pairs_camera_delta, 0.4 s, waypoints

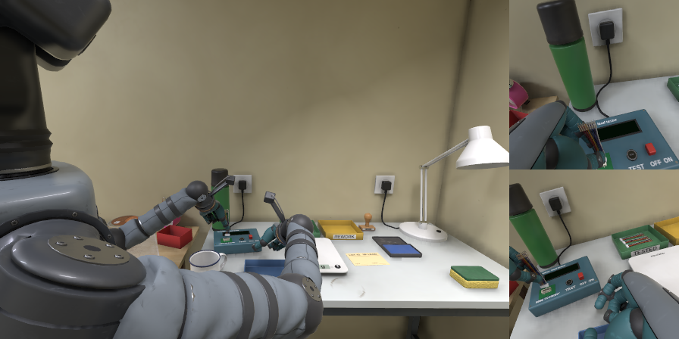R 8 229 767, -69 60 40, 42 -12 90, 14, tips 17 26 107, 17 68 108, 6 43 74, -10 40 66, -21 39 60. L -99 200 882, 43 85 31, 29 20 -94, 0, tips 15 -40 124, 17 -52 125, 6 -46 62, -10 -43 56, -22 -42 51. Camera 471, 0 -98 -20

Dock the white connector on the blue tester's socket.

R: position x=+0 y=+0 z=+0 grip=+1 thumb thumb_x=+0 thumb_y=+0 thumb_z=+0 index index_x=+0 index_y=+0 index_z=+0 middle middle_x=+0 middle_y=+0 middle_z=+0 ring ring_x=+0 ring_y=+0 ring_z=+0 little little_x=+0 little_y=+0 little_z=+0 | L: position x=-2 y=+2 z=+0 rotation rx=+0.3 ry=-0.2 rz=-1.6 thumb thumb_x=+2 thumb_y=-9 thumb_z=-3 index index_x=+2 index_y=+8 index_z=-3 middle middle_x=+0 middle_y=+0 middle_z=+0 ring ring_x=+0 ring_y=+0 ring_z=+0 little little_x=+0 little_y=+0 little_z=+0
